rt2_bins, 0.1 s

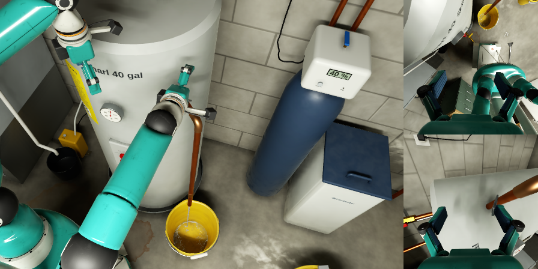R 641 223 1214, 64 64 -42, -29 -29 -91, 96. L 403 305 1277, 0 0 -100, 0 -100 0, 96. Camera 351 -274 1875, 31 43 -85, 87 -49 7

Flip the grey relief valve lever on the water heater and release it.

0 128 128 128 128 128 128 0 128 128 128 128 128 128 0
